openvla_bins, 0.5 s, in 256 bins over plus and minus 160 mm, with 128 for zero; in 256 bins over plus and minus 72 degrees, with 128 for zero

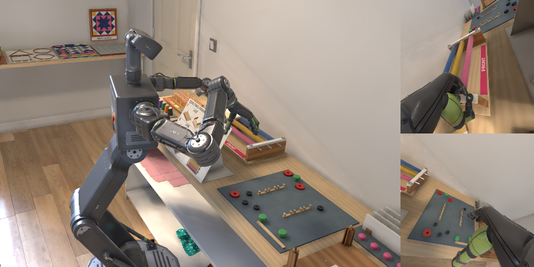R 158 -10 1596, -5 90 44, 98 -5 22, 96, tips 15 -12 123, 21 106 124, 4 106 125, -13 107 122, -28 104 102. L 101 -75 2330, -6 90 43, -85 -27 45, 7, tips 18 -31 107, 18 -61 108, 6 -44 65, -10 -42 57, -22 -41 52. Base. Camera 1857, 6 -90 -44

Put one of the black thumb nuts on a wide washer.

128 128 128 128 128 128 255 128 128 128 128 128 128 128 128 128 128 128 128 128 128 128 128 128 128 128 128 128 45 128 134 127 127 121 128 128 128 133 128 129 132 128 129 130 128 128 128
